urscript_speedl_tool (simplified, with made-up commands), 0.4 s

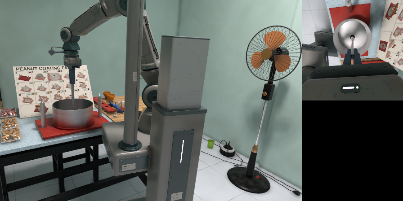R -381 251 1072, 0 100 0, -58 0 82, 8. Base. Camera 489, 2 29 96, 100 -7 0

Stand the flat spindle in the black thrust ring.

speedl(in_tool([0.000, -0.001, 0.025, 0.00, 0.00, 0.00]), a=5)
rq_move(255)
set_base([0.000, 0.000, 0.000])
